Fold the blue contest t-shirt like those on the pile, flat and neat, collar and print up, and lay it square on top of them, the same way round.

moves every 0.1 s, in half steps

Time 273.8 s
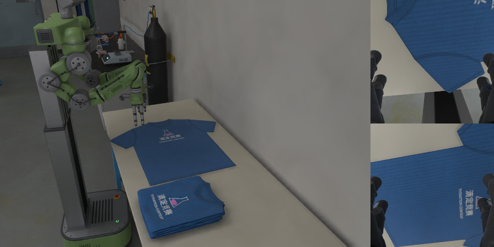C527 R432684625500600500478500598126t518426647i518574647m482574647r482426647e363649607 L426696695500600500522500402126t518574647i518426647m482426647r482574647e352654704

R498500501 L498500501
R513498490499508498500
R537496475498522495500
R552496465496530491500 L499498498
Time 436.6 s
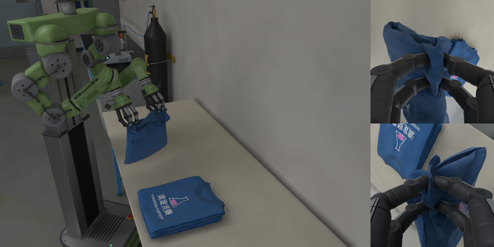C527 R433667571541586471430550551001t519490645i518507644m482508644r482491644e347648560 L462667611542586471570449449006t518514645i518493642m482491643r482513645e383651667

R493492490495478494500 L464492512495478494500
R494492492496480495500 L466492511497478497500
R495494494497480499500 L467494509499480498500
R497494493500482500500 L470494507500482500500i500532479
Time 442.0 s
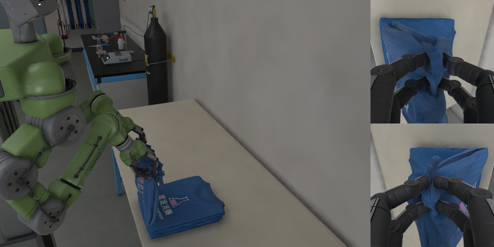C527 R467664473549585519421553470001t519491644i518507644m482508644r482492644e400649405 L450664519550585519579447530005t518513645i518493642m482491643r482512645e355649526

hold
hold
hold
hold
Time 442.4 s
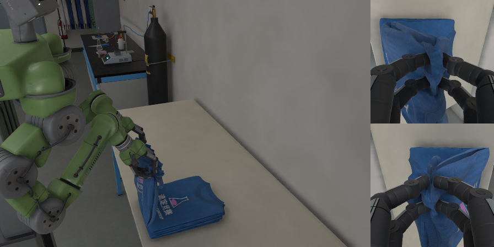C527 R467664473549585519421553470001t519491644i518507644m482508644r482492644e400649406 L450664519550585519579447530005t518513645i518493642m482491643r482512645e355649526

hold
hold
hold
hold
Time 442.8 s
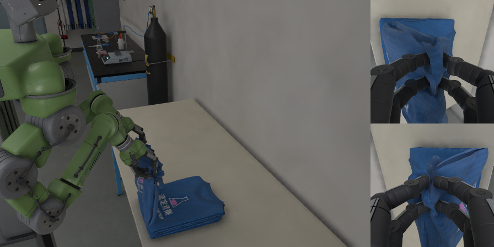C527 R467664473549585519421553470001t519491644i518507644m482508644r482492644e400649406 L450664519550585519579447530005t518513645i518493642m482491643r482512645e355649526

hold
hold
hold
hold
hold
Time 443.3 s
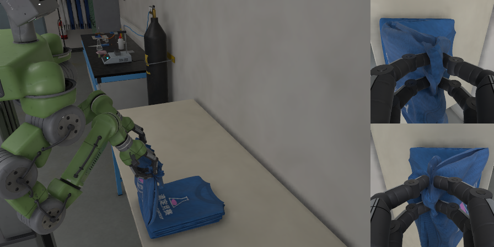C527 R467664473549585519421553470001t519491644i518507644m482508644r482492644e400649406 L450664519550585519579447530005t518513645i518493642m482491643r482512645e355649526

R498502501 L498502501
R498510505e499498498 L498510505e497512497
R497520508 L497520508498500501500
R493526510 L496526511
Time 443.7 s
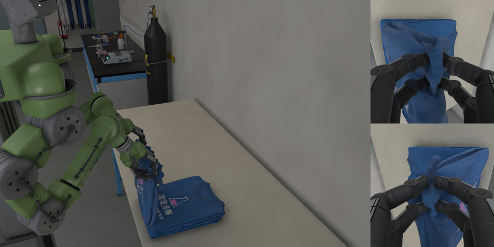C527 R467667474549585519421553470001t519491644i518507644m482508644r482492644e400649405 L450667520550585518580447530005t518513645i518493642m482491643r482512645e354651525

R494528511498502501500 L495528513
R498530510 L499528512498498501500
R502528510499500503500 L504528509497500503500
R518524511498500505500 L518524511498500505500
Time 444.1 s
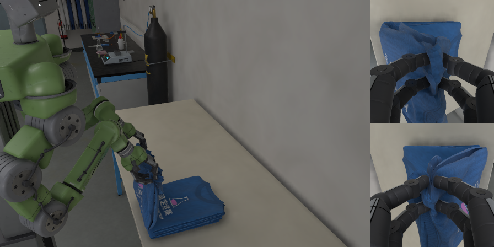C527 R467673477548586518420551470001t519491644i518507644m482508644r482492644e401652405 L450674523548586517581449530005t518513645i518493642m482491643r482512645e352653524

R534520513498500505500 L533520516498498505500
R542520514498500505500 L542520516498498505500
R542524516498500505500 L542524516498500505500
R542528516498500505500 L540528515496500506500
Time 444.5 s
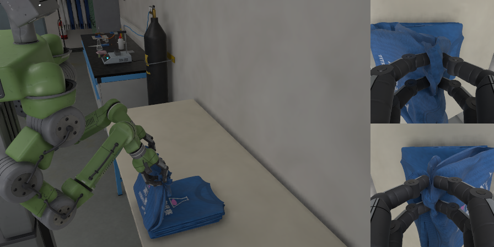C527 R476679480544588516417547470001t519491644i518507644m482508644r482492644e404654414 L459679526544588516583453531005t518513645i518492642m482491643r482512645e361655520

R539532513499500507500 L538530516496500506500i500533479
R534534513497498508500 L535534515498500505500t501474485
R533536514496498506500 L534536513498498505500
R532536512498500505500 L532536512496498506500
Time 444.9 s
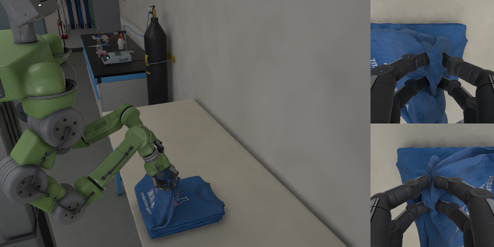C527 R483686483540591514415542468001t519491644i518507644m482508644r482492644e409656422 L466686529540591515585458532005t518513645i518492643m482491643r482512645e370658519

R531536510498500505500 L529536511496500506500
R531538510498500505500m500464475 L529538511496500506500
R529536511499500507500 L529536511499498507500
R527534512497500508500 L529534511499498507500
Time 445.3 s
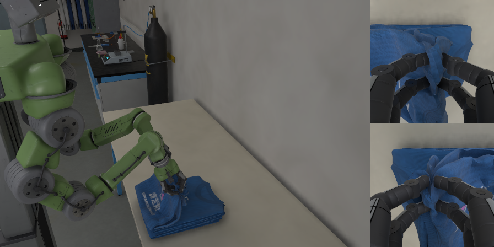C527 R491695486534593513413536468001t519491644i518507644m482508644r482492644e414658427 L474696531534593513587464533005t518513645i518492643m482491644r482512645e378659519

R529532511496500506500t499525485 L529532511496500506500
R529532511498500505500 L529530511496500506500i500533478
R529530511498500505500 L529530511498500505500m500535477
R531528510498500505500 L530528513498500505500
